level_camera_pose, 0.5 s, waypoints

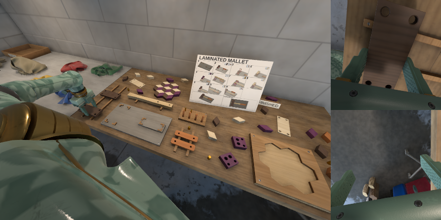R 515 409 -128, 0 100 0, 36 0 93, 110. L -455 518 500, -1 100 -1, 34 1 94, 58. Base. Camera 554, 0 72 69, 100 0 0
R629602218500600500536500593110 L386630375499600499534501594058 B500500500

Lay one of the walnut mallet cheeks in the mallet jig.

L398617374499600499493501600048
